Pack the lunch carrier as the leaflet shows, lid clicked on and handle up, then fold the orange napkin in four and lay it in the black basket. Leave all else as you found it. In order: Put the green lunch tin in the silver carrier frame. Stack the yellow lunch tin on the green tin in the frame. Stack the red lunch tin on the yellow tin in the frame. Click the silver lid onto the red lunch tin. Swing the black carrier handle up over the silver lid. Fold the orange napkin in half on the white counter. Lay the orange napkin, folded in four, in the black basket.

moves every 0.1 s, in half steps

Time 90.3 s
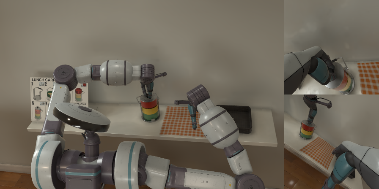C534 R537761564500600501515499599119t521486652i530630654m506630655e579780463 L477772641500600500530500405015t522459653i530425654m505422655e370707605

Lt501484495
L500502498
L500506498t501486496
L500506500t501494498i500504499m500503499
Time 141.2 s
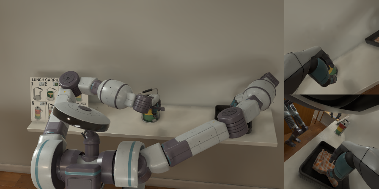C534 R610795609493600502403493525025t522535653i529581655m506581654e574736519 L487775599506597525478526406030t522467654i530417655m506417655e374720610

R481436521498520498500
R472442526498528496500
R468448530498532496500
R466450532498534496500
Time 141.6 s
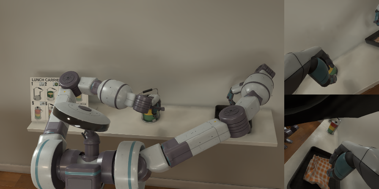C534 R605783615496600501410496543025t522535653i529581655m506581654e575730513 L487775599506597525478526406030t522467654i530417655m506417655e374720610

R468452534498532496500
R470454532500530496500
R475462525500524498500
R483476515500518498500
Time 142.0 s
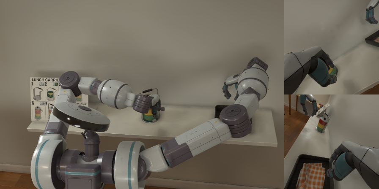C534 R598773621499600500421499561025t522535653i529581655m506581654e575726508 L487775599506597525478526406030t522467654i530417655m506417655e374720610

R491488510500510498500
R498496504
hold
hold
hold
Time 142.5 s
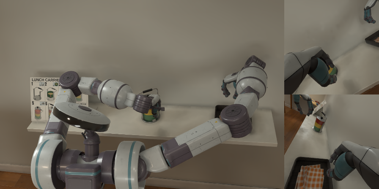C534 R597771622500600500424500565025t522535653i529581655m506581654e575725507 L487775599506597525478526406030t522467654i530417655m506417655e374720610

R498500500502508498500
R496500500502516496500
R492500498502524494500
R488500497502532494500
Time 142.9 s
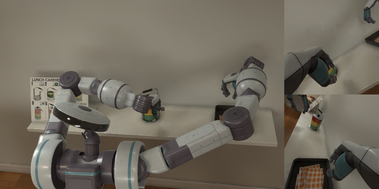C534 R597771622503600501431501573025t522535653i529581655m506581654e576725502 L487775599506597525478526406030t522467654i530417655m506417655e374720610

R486500497504536492500
R486500497504536492500
R486502499506536492500
R488506499504536492500
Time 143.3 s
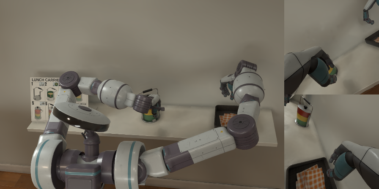C534 R594771622509600502453502588025t522535653i529581655m506581654e578728491 L487775599506597525478526406030t522467654i530417655m506417655e374720610

R488516499505536490500
R488526499505536490500
R486536497504538492500
R486544497504538492500
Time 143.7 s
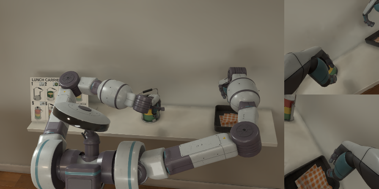C534 R592777621515599501479502598025t522535653i529581655m506581654e580732484 L487775599506597525478526406030t522467654i530417655m506417655e374720610

R488552499505536490500
R488558499505536490500
R488560499504536492500
R486562499504536492500
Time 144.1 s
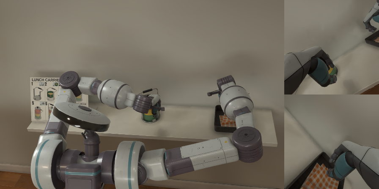C534 R590788621522598499506499600025t522535653i529581655m506581654e580735481 L487775599506597525478526406030t522467654i530417655m506417655e374720610

R482566497504534492500
R476568497504528492500
R476556497502516496500
R482538497500506498500
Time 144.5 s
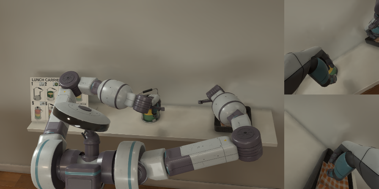C534 R586802620526597497526496597025t522535653i529581655m506581654e580735483 L487775599506597525478526406030t522467654i530417655m506417655e374720610

R490518497
hold
hold
R500500500
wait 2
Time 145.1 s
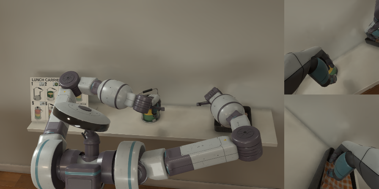C534 R584804620526597497526496596025t522535653i529581655m506581654e580736483 L487775599506597525478526406030t522467654i530417655m506417655e374720610

R502510500
R504518498
R504520498
R502518498
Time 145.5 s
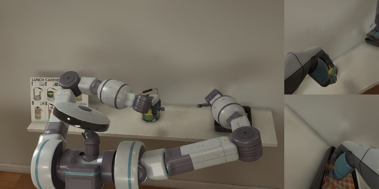C534 R585807620526597497526496596025t522535653i529581655m506581654e580736483 L487775599506597525478526406030t522467654i530417655m506417655e374720610

R500514498
R500510498
R500512500
Rt500499500i501500500
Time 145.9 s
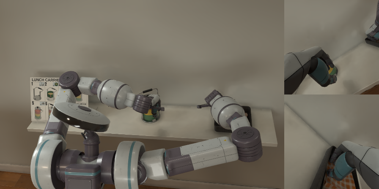C534 R585808620526596497526496596025t521535653i529581654m506581654e581737483 L487775598506597525478526406030t522467654i530417655m506417655e374720610

hold
hold
R502508498
R502504498
R504504498
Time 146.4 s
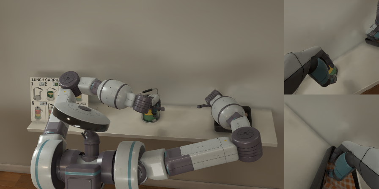C534 R585808620526597497526496596026t521535653i530581654m506581654e581737483 L487775599506597525478526406030t522467654i530417655m506417655e374720610

R506504498
R510504497i500501500
R514504497
R518504497
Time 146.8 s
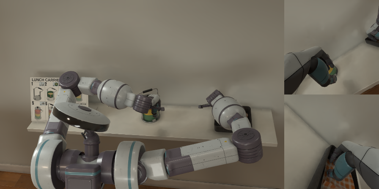C534 R587808619526597497526496596026t521535653i530581654m506581654e581738482 L487775599506597525478526406030t522467654i530417655m506417655e374720610

R518504497i500501501
R518504495
R518504495
R516506497
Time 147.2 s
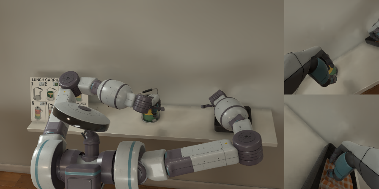C534 R591808618526597497526496596026t521534653i530581655m506581654e581740481 L487775599506597525478526406030t522467654i530417655m506417655e374720610

R514506497
hold
R506506498
hold
hold
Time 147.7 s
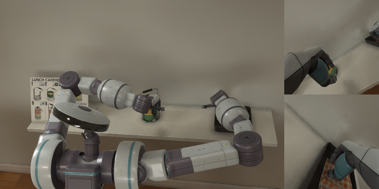C534 R592808618526597498526495596026t521534653i530581655m506581654e581741480 L487775599506597525478526406030t522467654i530417655m506417655e374720610

hold
R504490498i499501500 Lt500502500i500498500m500498500
R504472498 Lt500505500i500495500m500495500
R502452500 Lt500509500i500491500m500491500
R502444500t500499500i500501500m500501500 Lt500511500i500489500m500490500
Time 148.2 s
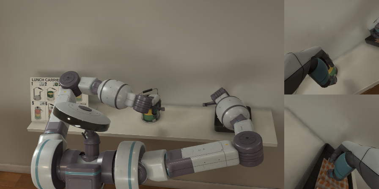C534 R593803618526597497526496596027t521534653i529582655m506581654e581740480 L487775599506597525478526406039t522472654i530412655m506412655e374720610

R510438499500500504500t500495500i501504500m500505500 Lt500512500i500489500m500489500
R522436495500498508500t500492500i501508500m500508500 Lt500512500i500489500m500489500
R537436492501498514500t500489500i500510500m500511500 Lt500511500i500489500m500489500
R549438491501496518500t500489500i500511500m500511500 Lt500511500i500489500m500489500
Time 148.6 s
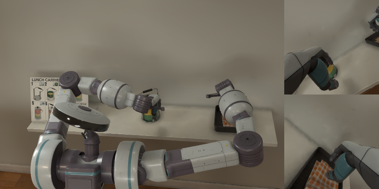C534 R597789617520598498525497597041t521527653i530589655m506589654e581739478 L487775599506597525478526406068t521486654i530398655m506398655e374720610

R553438491501496518500t500488500i500511500m500511500 Lt500511500i500489500m500489500
R553438489501496518500t500488500i500511500m500511500 Lt500512500i500489500m500489500
R551440489501496518500t500488500i500511500m500511500 Lt500512500i500489500m500489500
R547444491503498516500t500489500i500511500m500511500 Lt500512500i500489500m500488500
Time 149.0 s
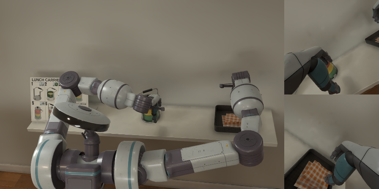C534 R607776615507600499522499597069t521513653i530603655m506603654e581737478 L487775599506597525478526406096t521500654i530384655m506384655e374720610

R534458494501498512500t500489500i500511500m500511500 Lt500511499m500488499
R522472495500498508500t501489500i500511500m500511500 Lt500510498i500491499m500489500
R512486499500500504500t501488500i500511500m500511500 Li500493498
Rt500488500i500510500m500512500 Lt500503499i500495499m500497500
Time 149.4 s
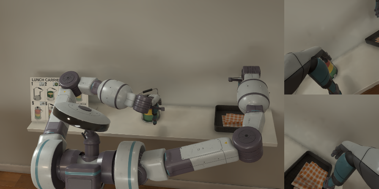C534 R612769614500600500521500598097t521499654i530617655m506617654e580734479 L487775599506597525478526406119t521513652i530372654m506371655e374720610

Rt500489499i500507500m500512500
Rt500492498i500507499m500510500
Ri500506499
Rt500497499
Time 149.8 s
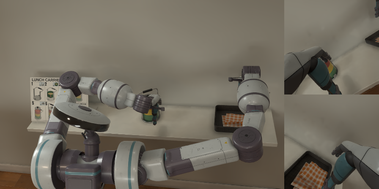C534 R612769614500600500522500598119t521488652i530628654m505630655e580734479 L487775599506597525478526406119t521514652i530370653m506370655e374720610

hold
hold
Ri500502499
hold
hold
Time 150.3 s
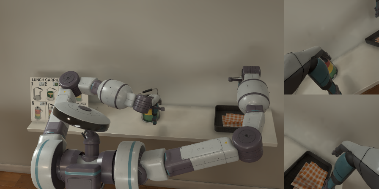C534 R612769614500600500522500598119t521486652i530626655m505630655e580734479 L487775599506597525478526406119t521514652i530370653m506370655e374720610

hold
hold
hold
hold
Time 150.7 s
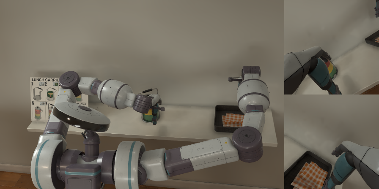C534 R612769614500600500522500598119t521486652i530625655m505630655e580734479 L487775599506597525478526406119t521514652i530370653m506370655e374720610

hold
hold
hold
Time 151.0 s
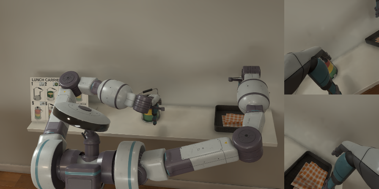C534 R612769614500600500522500598119t521486652i530625655m505630655e580734479 L487775599506597525478526406119t521514652i530370653m506370655e374720610

hold
hold
hold
hold
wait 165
done
